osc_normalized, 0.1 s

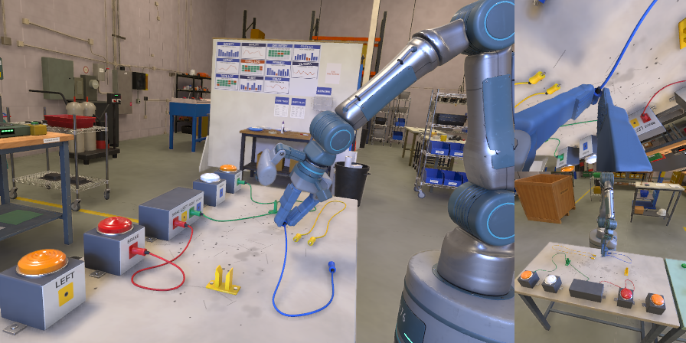R 502 -19 91, 35 -19 -92, 89 37 27, 12. Base. Camera 546 781 384, 3 -98 -22, -100 -5 7

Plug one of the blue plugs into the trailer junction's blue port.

[0.084, -0.074, -0.001, 0.009, 0.006, 0.109, 0.99, 0.000, 0.000, 0.000]
